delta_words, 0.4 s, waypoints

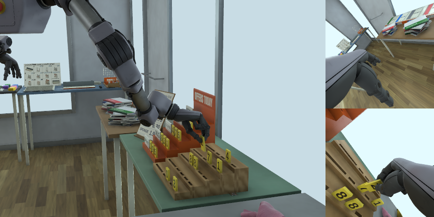R 140 378 1336, 42 87 -27, 89 -32 33, 1, tips 14 40 124, 21 56 125, 5 56 125, -12 41 58, -27 38 53. L -837 201 2017, 0 100 0, -24 0 -97, 96, tips 15 12 123, 26 -105 124, 5 -106 125, -16 -106 122, -40 -102 103. Base. Camera 547, 0 19 98, 100 2 0

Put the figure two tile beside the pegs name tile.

R up 28 away 96 tipaway 4 cw 1 tipright 6 close 1t507540475i498477489m500481489r500501498l500502497 L right 0 tipaway 0 B500500500
